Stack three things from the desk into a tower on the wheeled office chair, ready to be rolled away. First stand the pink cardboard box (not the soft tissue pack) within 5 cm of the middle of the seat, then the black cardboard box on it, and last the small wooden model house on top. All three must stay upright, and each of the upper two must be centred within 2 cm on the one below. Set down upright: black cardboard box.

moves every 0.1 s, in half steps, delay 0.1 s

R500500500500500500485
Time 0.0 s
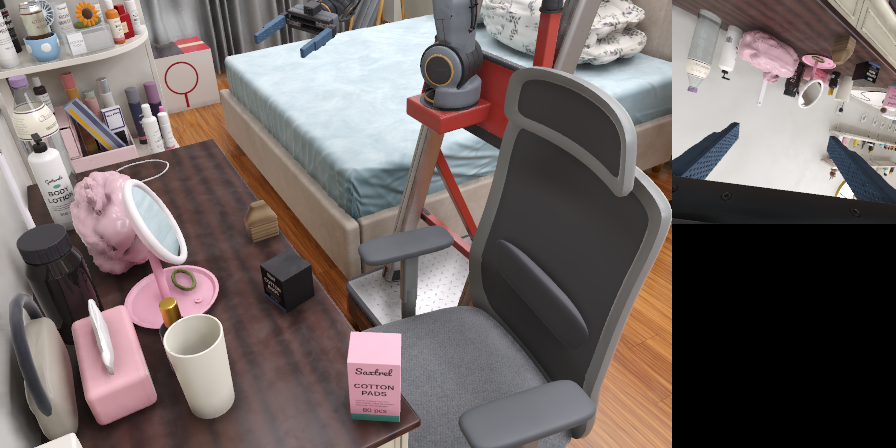C535 R463602585447515417585513448128e560515600

R503502488502498500500
R509504471506494501500
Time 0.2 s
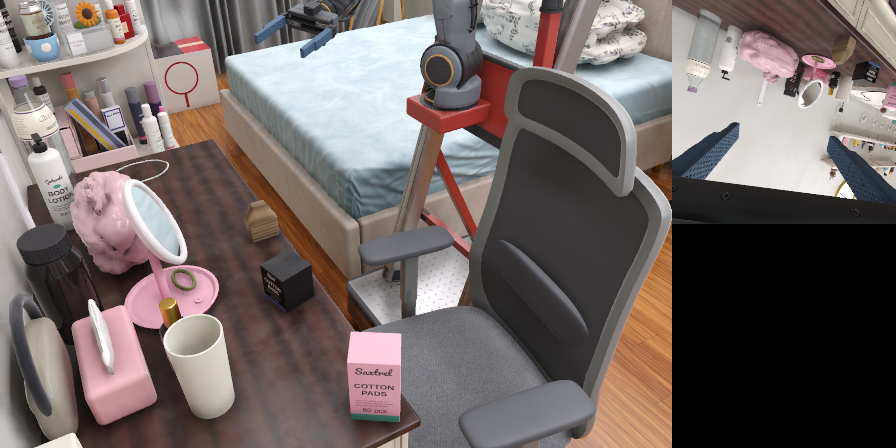C535 R463602585447515417585513448128e560515600

R515508449510488503500
R519512433514484503500
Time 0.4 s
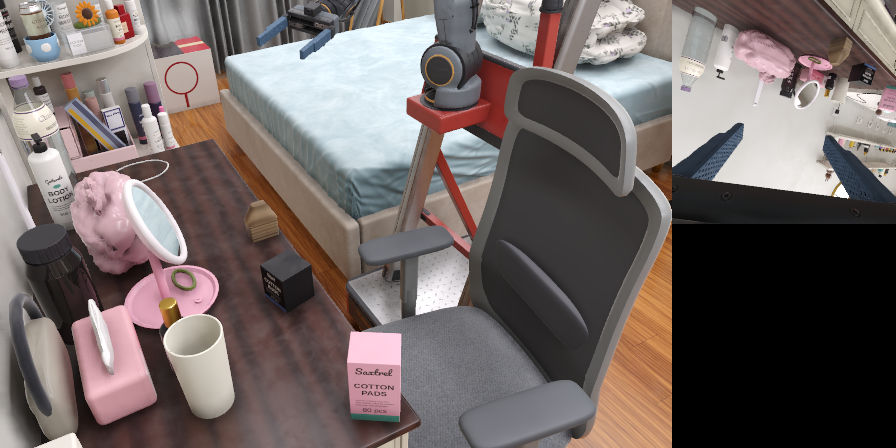C535 R465603579450517415587515453113e562515598

R525516414518476504500
R532518399523470506500
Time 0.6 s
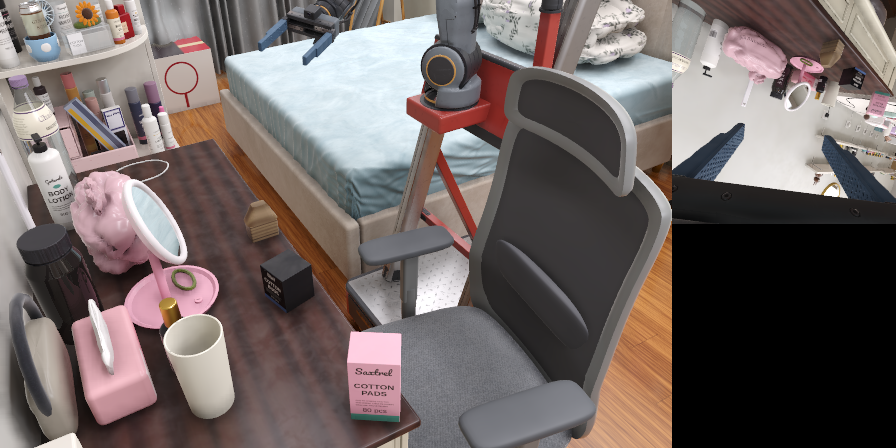C535 R467604573455521413589518458113e563514597

R535522391527464509500
R539522387529460513500
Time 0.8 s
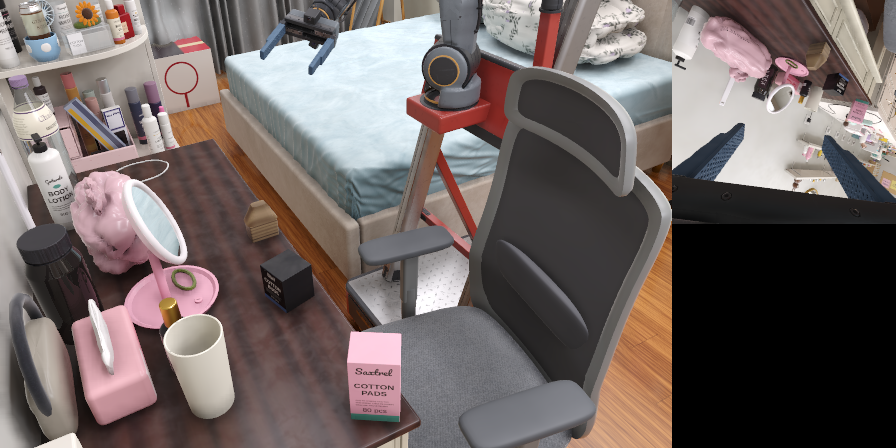C535 R470606562465528411593524471113e565514595

R537522389529458515500
R537520393528456517500
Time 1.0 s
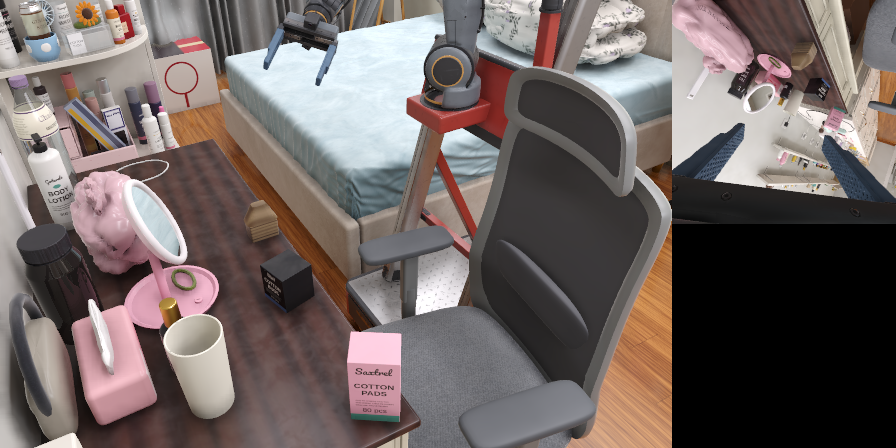C535 R474609550477536410594531488113e568514593

R532520399528456521500
R532520401526458523500
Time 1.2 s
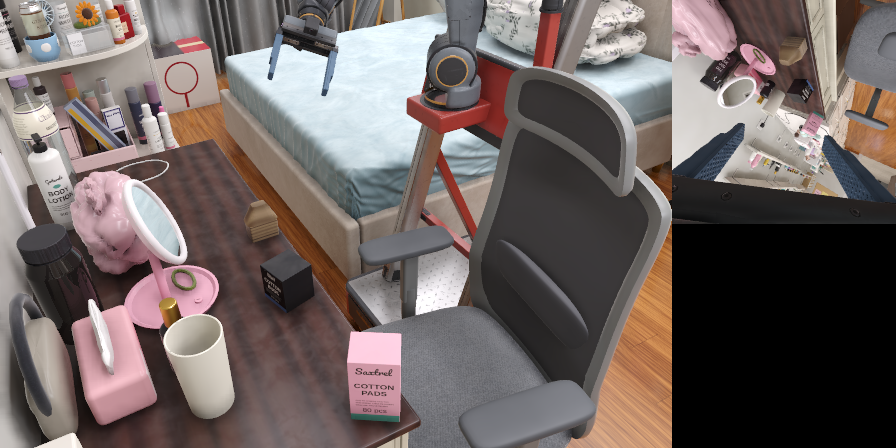C535 R478611538489544411592537507113e569514592

R531518405522458522500
R529518408522458524500
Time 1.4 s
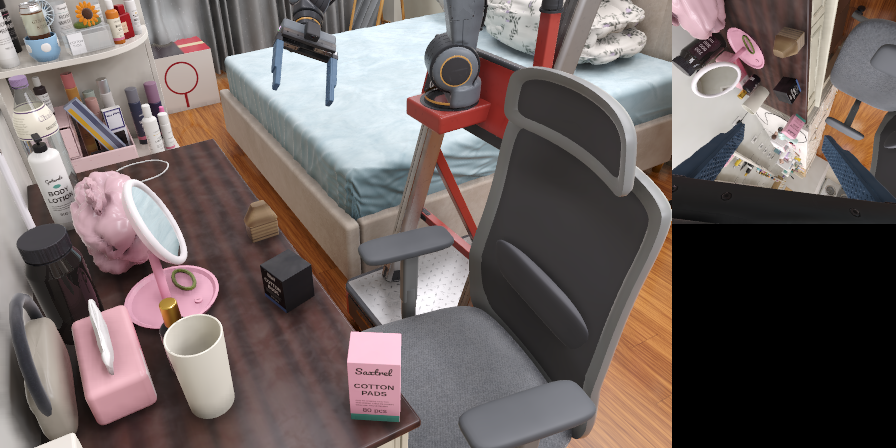C535 R483614525501553415584545529113e568514592

R527518410520458526500
R527516410517456528500
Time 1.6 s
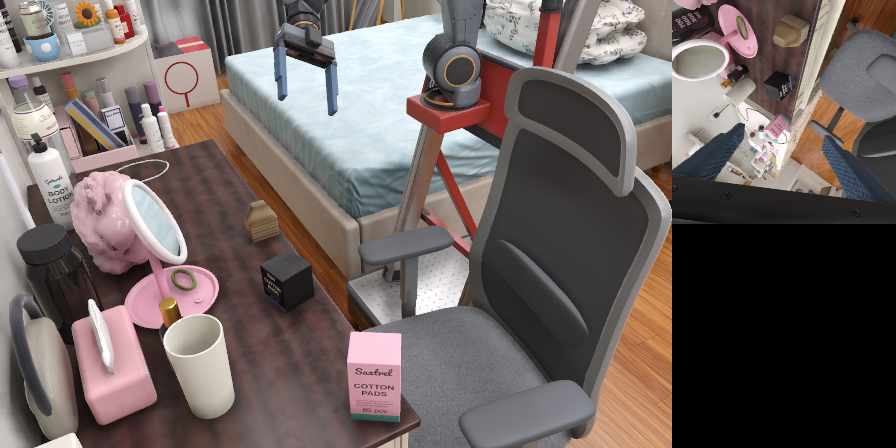C535 R486616516508560421574550545113e566514591

R525518412515458530500
R525518412515458532500
